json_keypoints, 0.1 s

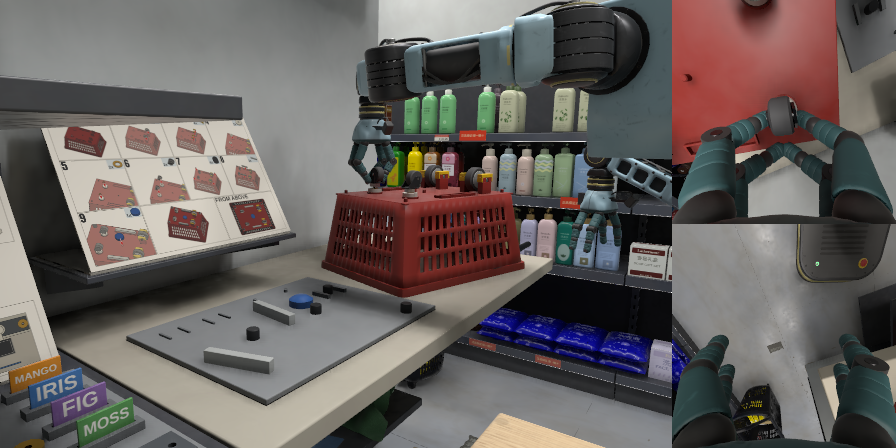R 334 -301 46, 0 0 -100, 0 100 0, 112, tips 19 -66 131, 19 66 131, -19 66 131, -19 -66 131. L 588 207 216, 0 0 -100, 17 99 0, 19, tips 19 17 130, 19 -18 130, -19 -5 125, -19 5 126. Base. Camera -363 887 303, 84 -51 -17, -52 -85 0
{"right": {"points": [334.2, -301.4, 166.3, 333.9, -367.3, 46.3, 333.9, -235.6, 46.4], "thumb": [18.6, -65.8, 131.2], "index": [18.6, 65.7, 131.2], "middle": [-18.6, 65.7, 131.2], "ring": [-18.6, -65.7, 131.2]}, "left": {"points": [588.4, 207.6, 336.0, 591.5, 226.7, 216.0, 585.0, 188.2, 216.0], "thumb": [19.2, 17.1, 130.3], "index": [18.6, -18.2, 130.5], "middle": [-18.6, -5.1, 125.4], "ring": [-18.6, 5.0, 125.7]}, "base": [0.0, 0.0, 0.000]}

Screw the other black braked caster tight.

{"right": {"points": [334.0, -301.8, 166.3, 333.8, -367.5, 46.3, 333.8, -235.8, 46.4]}, "left": {"points": [584.8, 199.1, 336.2, 591.7, 208.7, 216.2, 577.4, 189.4, 216.2], "thumb": [18.2, -11.9, 115.2], "index": [18.6, 23.8, 103.5], "middle": [-18.6, 20.9, 107.4], "ring": [-18.6, -22.0, 106.7]}, "base": [0.1, 0.1, 0.000]}
